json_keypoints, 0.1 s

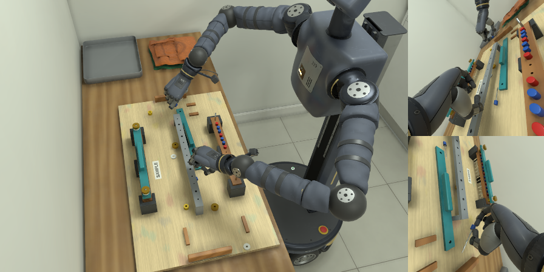R 570 -186 98, 25 -24 -94, 68 73 0, 1, tips 18 34 106, 20 56 108, 6 45 62, -10 42 56, -22 42 51. L 543 143 103, 38 -22 -90, -44 81 -38, 9, tips 17 -30 107, 18 -64 108, 6 -43 74, -10 -40 66, -21 -40 59. Base. Camera 721 911 1143, -16 -65 -75, -97 23 1
{"right": {"points": [539.5, -157.0, 210.9, 562.7, -193.5, 98.4, 577.3, -177.8, 98.3], "thumb": [17.6, 34.3, 106.2], "index": [19.7, 56.4, 108.1], "middle": [6.3, 45.2, 62.3], "ring": [-10.4, 42.0, 56.0], "little": [-21.8, 41.7, 51.1]}, "left": {"points": [497.4, 168.9, 210.4, 536.7, 154.6, 97.1, 549.6, 131.1, 108.2], "thumb": [17.4, -29.8, 106.8], "index": [17.6, -64.2, 107.9], "middle": [6.1, -43.4, 73.9], "ring": [-9.7, -40.4, 66.0], "little": [-21.5, -39.6, 59.4]}, "base": [0.0, 0.0, 0.000]}

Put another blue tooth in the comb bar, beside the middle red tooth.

{"right": {"points": [557.5, -141.4, 214.7, 571.1, -182.2, 102.1, 588.5, -171.1, 102.1], "thumb": [19.3, 44.4, 101.0], "index": [20.5, 46.7, 102.3], "middle": [6.3, 44.4, 62.8], "ring": [-10.1, 41.9, 56.1], "little": [-21.1, 40.8, 51.8]}, "left": {"points": [497.6, 169.2, 210.1, 537.0, 154.7, 96.8, 549.7, 131.4, 107.9], "thumb": [17.4, -29.9, 106.8], "index": [17.6, -63.9, 107.8], "middle": [5.8, -43.5, 74.0], "ring": [-9.7, -40.3, 65.9], "little": [-21.3, -39.6, 59.5]}}
